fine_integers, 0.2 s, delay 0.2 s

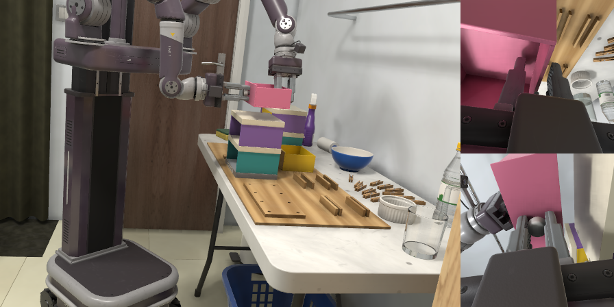R 478 96 994, 60 80 1, 0 1 -100, 21. L 560 187 989, 28 -20 -94, 61 79 1, 30. Base. Camera 1343 -950 1124, -63 74 -23, 74 67 11
47844,9574,99368,-15015,5031,-4995,2125,56049,18735,98938,9008,26522,-1458,2992,0,0,0

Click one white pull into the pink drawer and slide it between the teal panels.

47839,9553,99402,-14981,5019,-5003,0,55451,19136,101805,9016,26534,-1488,3991,-4,8,-1
